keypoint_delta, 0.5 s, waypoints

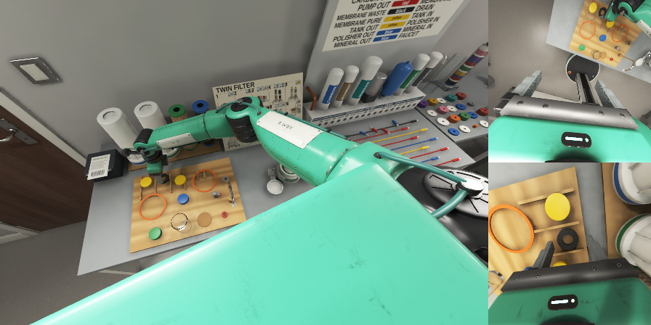R -361 701 399, -16 99 -4, -23 0 97, 65. L -417 201 116, 0 100 0, 90 0 43, 110. Base. Head -25 57. Camera 750, 0 84 55, 100 0 0

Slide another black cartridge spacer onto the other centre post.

R503517495 L500500500 B500500500 E500500
